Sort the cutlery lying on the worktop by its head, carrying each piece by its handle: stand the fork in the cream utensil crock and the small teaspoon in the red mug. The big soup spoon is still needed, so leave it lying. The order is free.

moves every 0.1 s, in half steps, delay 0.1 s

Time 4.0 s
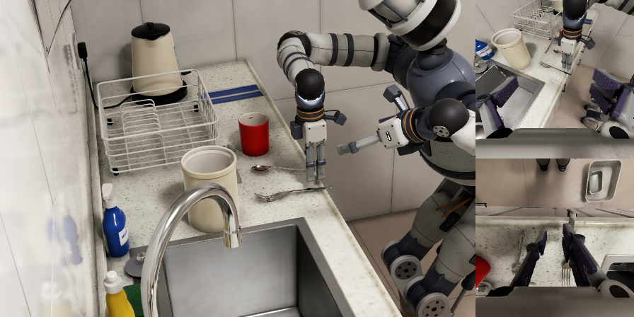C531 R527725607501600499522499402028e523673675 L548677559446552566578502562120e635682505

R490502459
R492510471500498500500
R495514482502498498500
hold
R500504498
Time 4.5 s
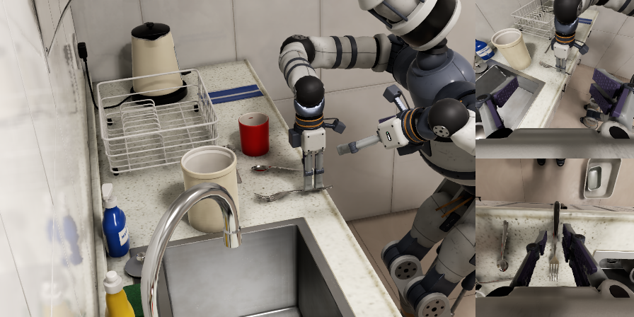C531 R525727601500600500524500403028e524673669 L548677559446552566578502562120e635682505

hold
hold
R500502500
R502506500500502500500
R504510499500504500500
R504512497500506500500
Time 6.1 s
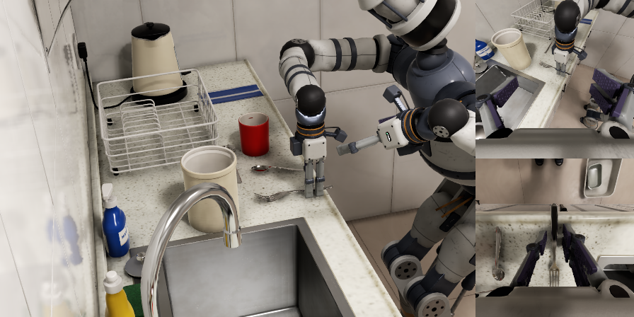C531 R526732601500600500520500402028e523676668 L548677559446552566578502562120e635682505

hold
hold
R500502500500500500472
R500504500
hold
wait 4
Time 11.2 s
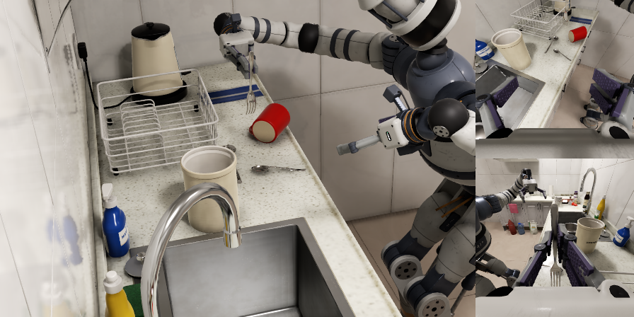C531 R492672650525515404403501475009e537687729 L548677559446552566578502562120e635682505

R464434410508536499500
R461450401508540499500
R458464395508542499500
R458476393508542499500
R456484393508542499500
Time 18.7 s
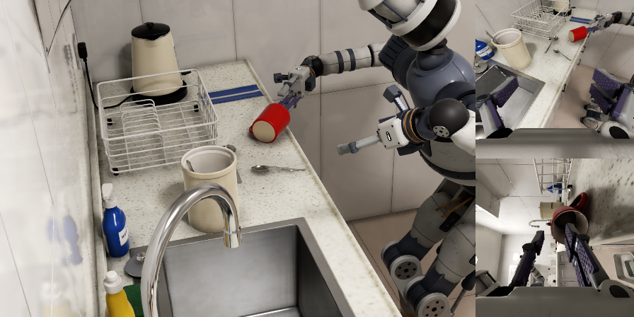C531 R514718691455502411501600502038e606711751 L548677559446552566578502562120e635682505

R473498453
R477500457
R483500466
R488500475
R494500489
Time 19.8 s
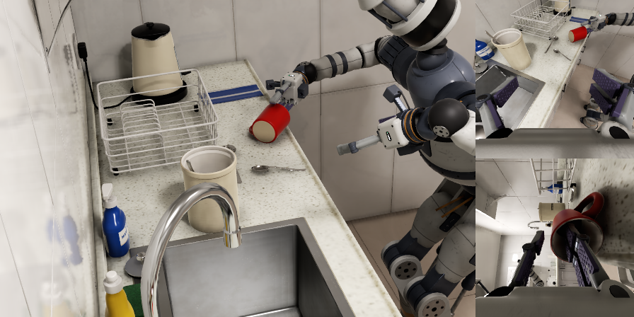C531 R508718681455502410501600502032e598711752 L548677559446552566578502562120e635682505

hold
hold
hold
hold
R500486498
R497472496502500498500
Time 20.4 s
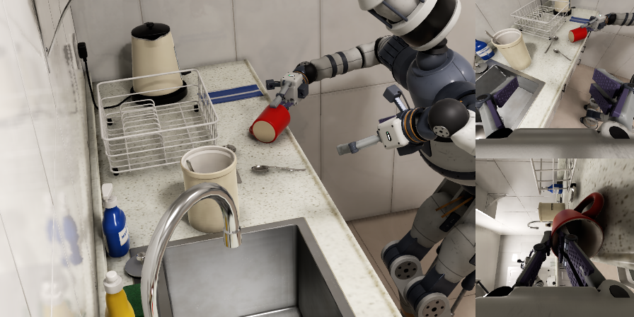C531 R508718681455502410501600502010e598710752 L548677559446552566578502562120e635682505

R492456487511504490500
R487450478521508481500
R485454468530510473500
R483462464532510471500
R480466461534510471500
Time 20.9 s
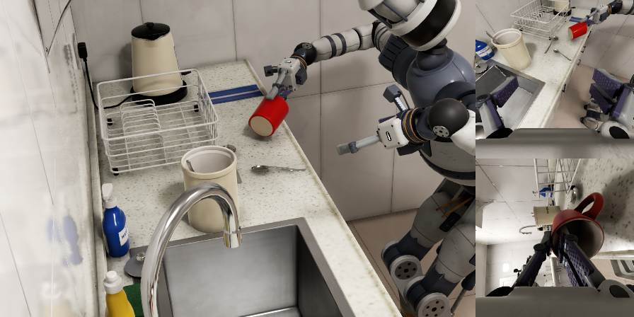C531 R506709677453522415515597517010e594696756 L548677559446552566578502562120e635682505

R478470459534512471500
R476478461536514470500
R474484463536514468500
R473488466536514468500
R475494465536514468500
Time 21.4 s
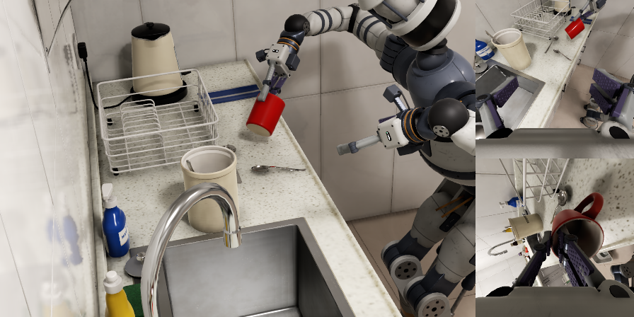C531 R500703667457561433543579544010e571683753 L548677559446552566578502562120e635682505

R475498465538514470500
R475502465540514470500
R475506465540514468500
R475512467538514468500
R476518471538514470500
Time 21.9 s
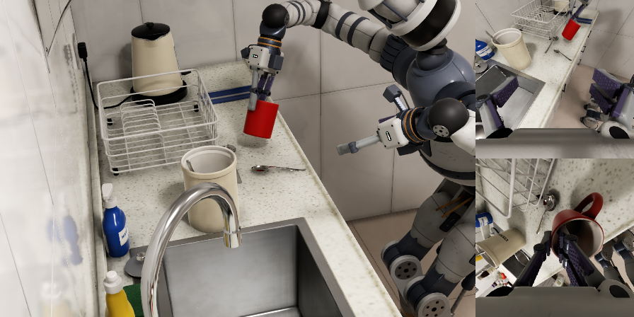C531 R493704657476591467569540560010e539669729 L548677559446552566578502562120e635682505

R478522473538514470500
R483524478534512473500
R485526484529510478500
R491522491520506487500
R495514497511504494500
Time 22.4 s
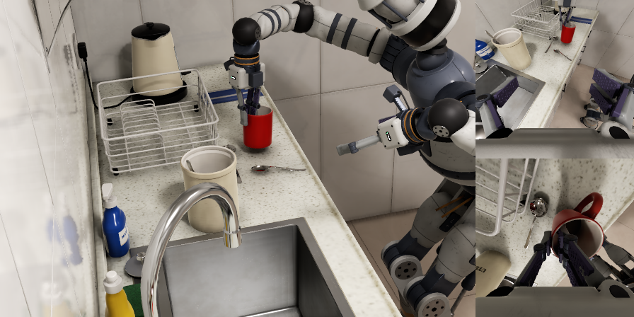C531 R488711651498600497581503559010e528664706 L548677559446552566578502562120e635682505

R500506500
hold
hold
R500498502502500498500
hold
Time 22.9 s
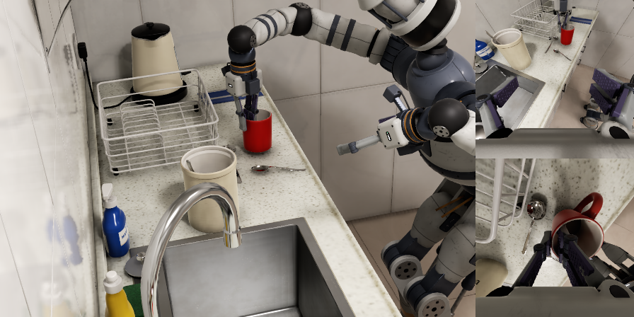C531 R488713651499600500581501558010e527664705 L548677559446552566578502562120e635682505

R500498500
hold
R500500500
R500506500
R500510500
R500510500
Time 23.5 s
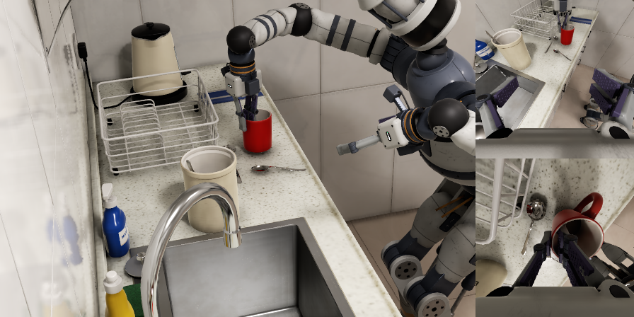C531 R488714651500600500581500558010e527665705 L548677559446552566578502562120e635682505

R500508500
R500506502
R500504502
R500498500
hold
hold
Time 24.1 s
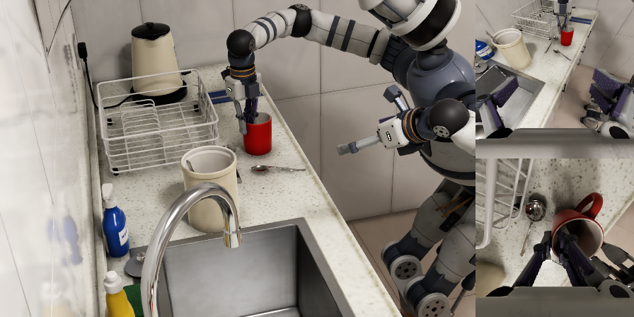C531 R488715651500600500581499558010e527665705 L548677559446552566578502562120e635682505

hold
hold
hold
R500500500500500500522
hold
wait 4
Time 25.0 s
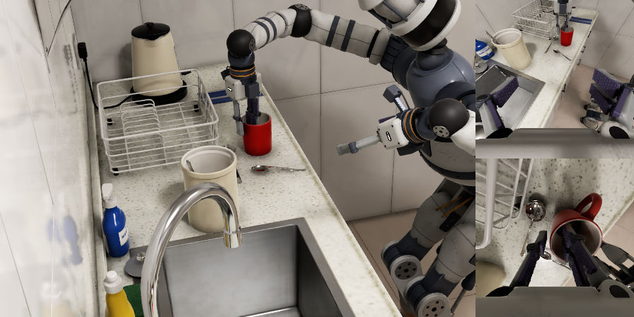C531 R488715651500600500581500558032e527665705 L548677559446552566578502562120e635682505

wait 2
R502488502500500500496
R502472502
R500452500
R503440495498496500500
R516432485497480505500
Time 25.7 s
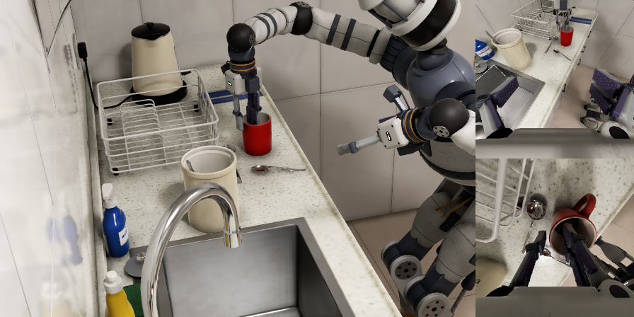C531 R488710651500600500582500558028e528663704 L548677559446552566578502562120e635682505

R532438473495464507500
R550460456497450507500
R561488445499446506500
R564518442501444504500
R564536444502446502500
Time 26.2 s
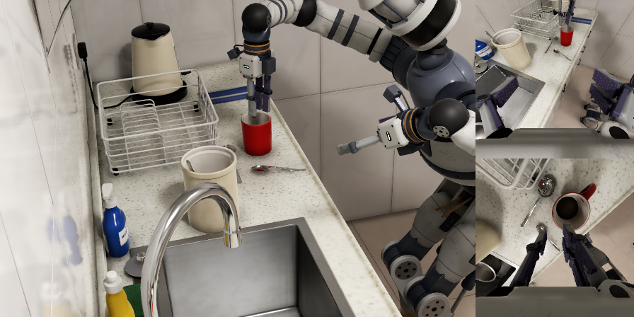C531 R497698642495600497559505581028e530657703 L548677559446552566578502562120e635682505

R563556446502448498500
R559570449503452495500e480536475
R550586456503460495500e480540475
R539588466503468495500e482540474
R527576478501478496500
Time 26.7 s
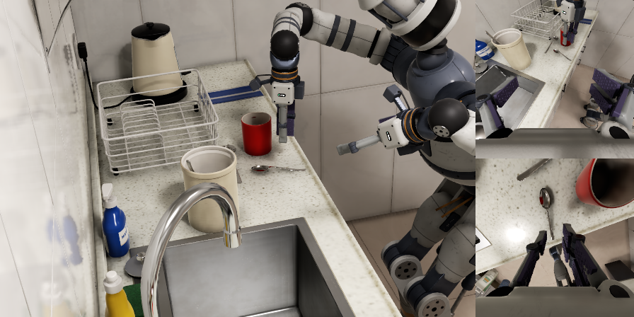C531 R513712629496600498519503598028e526662697 L548677559446552566578502562120e635682505

R517556489501486496500
R507540495501492496500
R502528498
hold
R500504502
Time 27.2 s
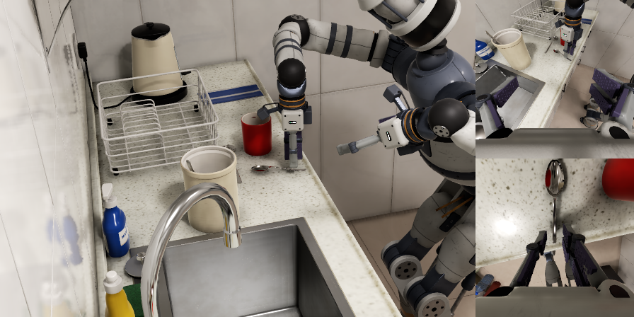C531 R517726626500600500507500600028e524669693 L548677559446552566578502562120e635682505

hold
R500500500
hold
R500502500
R500508500
R500512500
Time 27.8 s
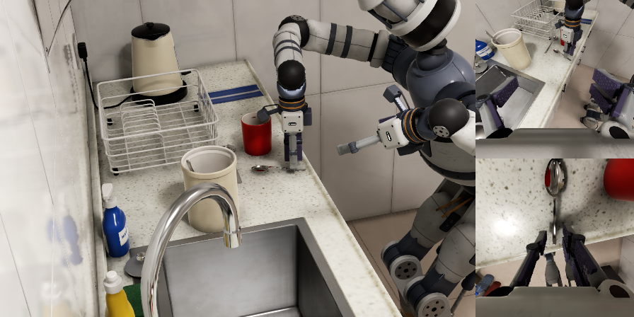C531 R516727626500600500507500600028e524669693 L548677559446552566578502562120e635682505

R500512498
R500512498
R500512500
R500512500
R500512500
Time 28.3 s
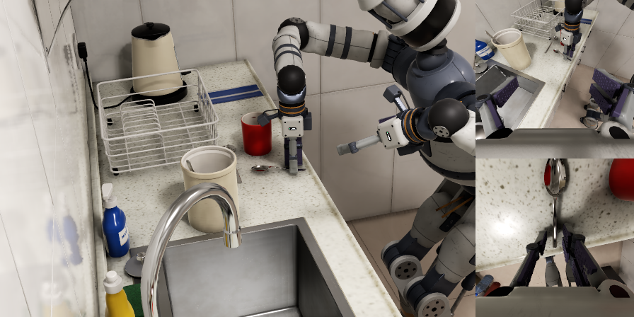C531 R516730626500600500507500600028e523671693 L548677559446552566578502562120e635682505

R500512500
R500512500500500500472
R500500500
hold
hold
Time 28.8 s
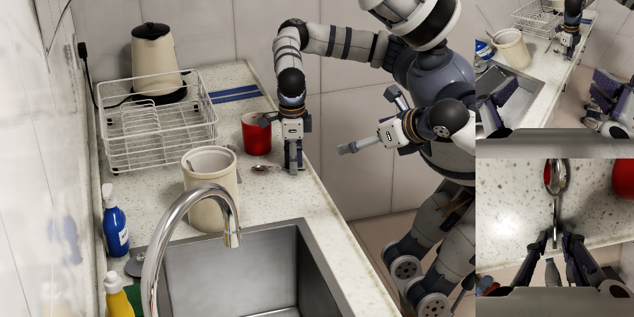C531 R516731626500600500507500600019e523671693 L548678559446552566578502562120e635682505

hold
hold
hold
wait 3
R500486502
R500468502
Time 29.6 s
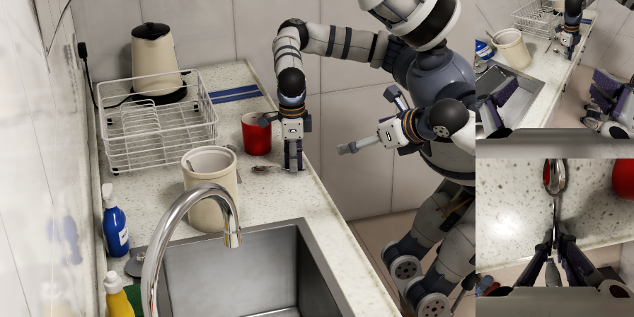C531 R517731626500600500507500600007e523671693 L548677559446552566578502562120e635682505

R498440502500500498500
R496416503497502496500
R493394507490510489500
R492386513485518480500
R488390518479524471500
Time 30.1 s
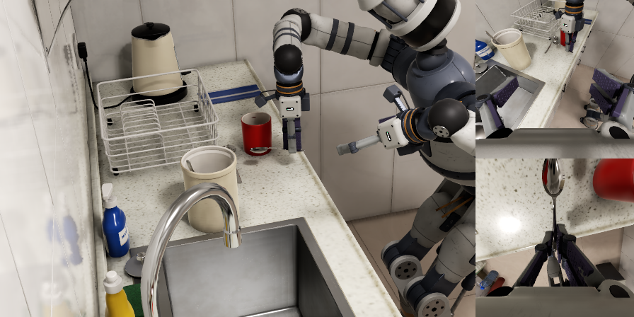C531 R516711627505600495511505599007e526662697 L548677559446552566578502562120e635682505

R485398520475528465500
R481410525470530462500e508506537
R482422527468532460500e503516536
R480434527468536458500
R478442528465538457500
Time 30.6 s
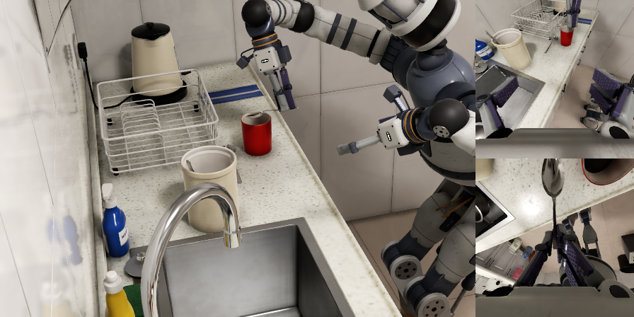C531 R512687633530589466540520589007e528663706 L548677559446552566578502562120e635682505

R476452530465536455500
R474460532465536455500
R472470532465538455500
R471478535463538455500
R469488537463536457500
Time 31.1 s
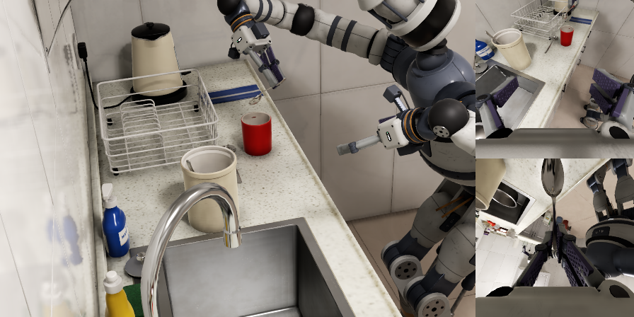C531 R506677640542562434571522566007e531669716 L548677559446552566578502562120e635682505

R467496539465536457500
R466510541467536456500e530570554
R466522541468534460500e531580548
R469530537475526469500
R478530528485516480500
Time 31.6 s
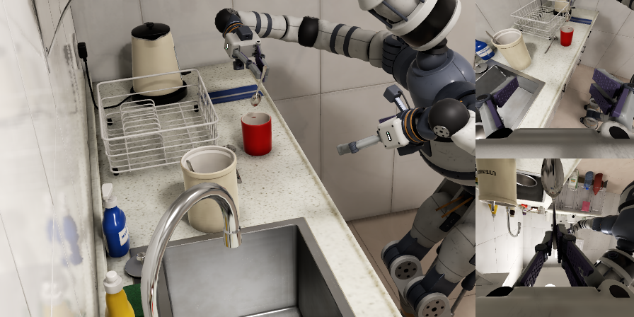C531 R497678651531520407595505532007e539688732 L548677559446552566578502562120e635682505

R488520514
R497508505498502498500
hold
hold
hold
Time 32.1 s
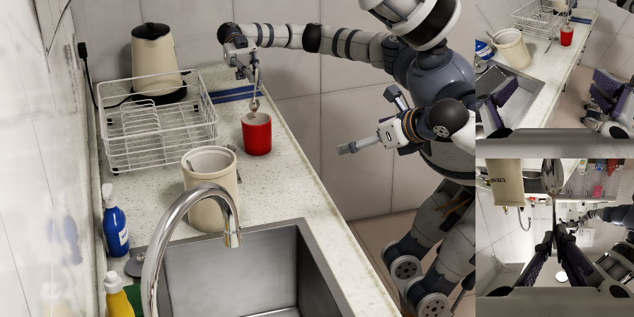C531 R495681654527514405596500528007e540689733 L548677559446552566578502562120e635682505

R499526504
R497556508
R498580510
R497588508
R499576506e504534499
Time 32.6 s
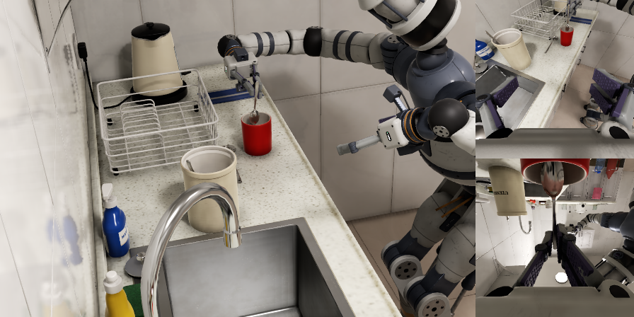C531 R495693655527513405596501528007e541693734 L548677559446552566578502562120e635682505

R499558504e504534497
R498540502
R500528502500500500521
R500516500
hold
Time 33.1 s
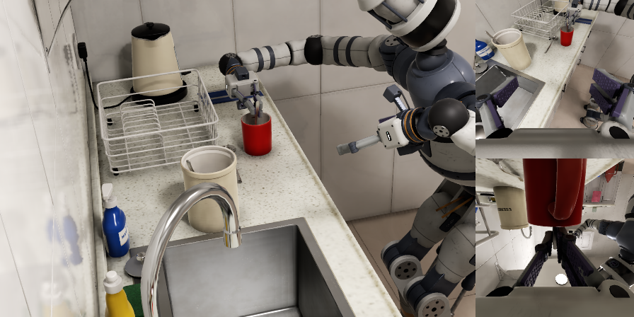C531 R494706656527513405596501528007e542700733 L548677559446552566578502562120e635682505

hold
hold
hold
hold
hold
R496492513
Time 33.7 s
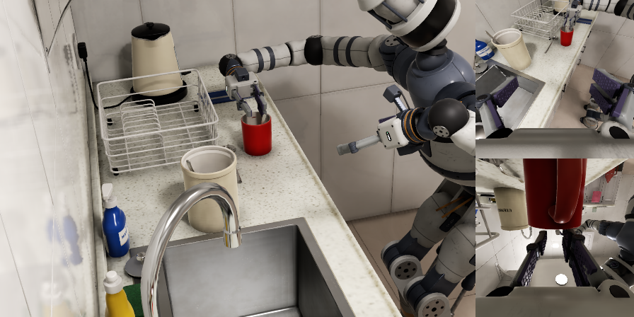C531 R494706656527513405596500528028e542699733 L548677559446552566578502562120e635682505

R492484527
R487470546
R482456559
R479430574
R477414578500500500532
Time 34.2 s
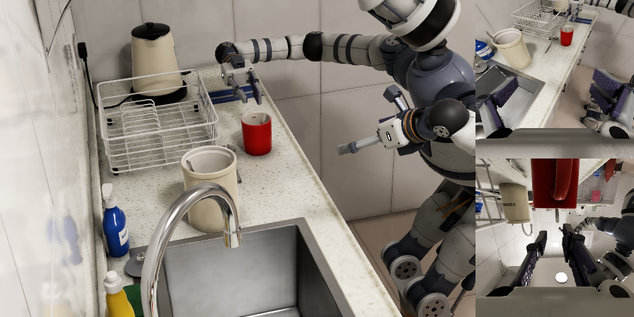C531 R491699667527514405596500528028e542697734 L548677559446552566578502562120e635682505

R481418563
R490438540
R494466517
hold
hold
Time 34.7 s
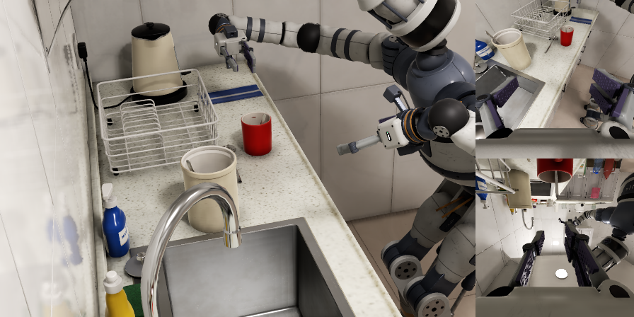C531 R488683679527514405596501527059e538688731 L548677559446552566578502562120e635682505

hold
hold
hold
hold
hold
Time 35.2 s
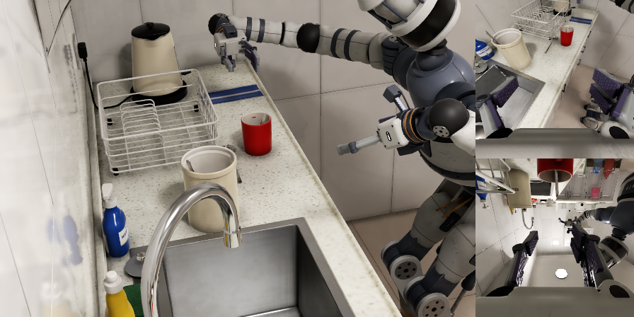C531 R488683678527514405596501528060e538689731 L548677559446552566578502562120e635682505

hold
hold
hold
hold
hold
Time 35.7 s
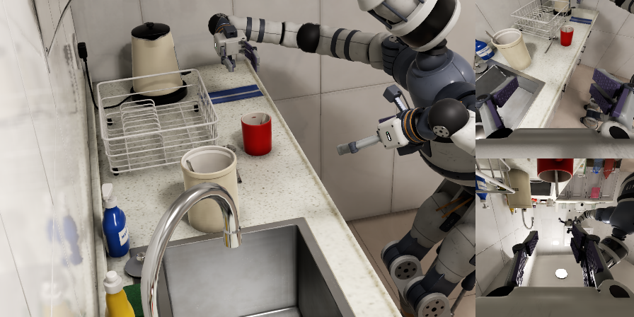C531 R488683678527514405596501528060e538689731 L548677559446552566578502562120e635682505

done
